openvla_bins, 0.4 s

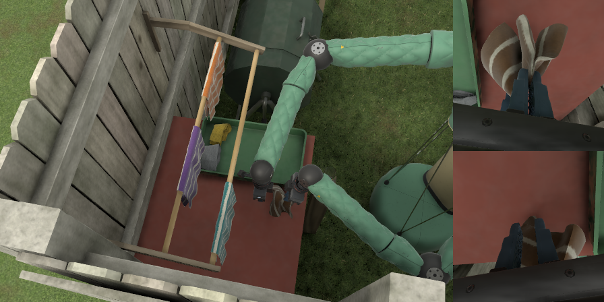R 142 186 1742, 6 53 85, 21 -84 51, 18. L 241 184 1689, -28 45 85, -19 84 -50, 4. Base. Camera 1820, -8 -41 -91

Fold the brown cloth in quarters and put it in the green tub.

113 100 127 128 128 128 53 126 134 123 137 129 129 0 128 128 128
